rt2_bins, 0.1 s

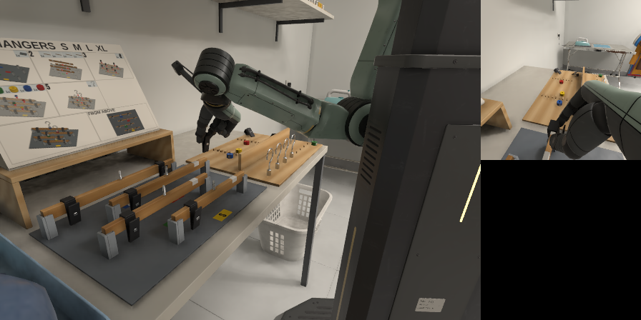R 176 453 143, 31 45 -84, 84 -54 2, 8, tips 20 36 149, 21 72 150, 8 54 76, -13 51 67. Base. Camera -544 335 346, 93 3 -36, 3 -100 2

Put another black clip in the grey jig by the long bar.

0 126 130 118 128 127 128 255 128 128 128 128 128 128 128 128 128 128 128 128 128 128 128
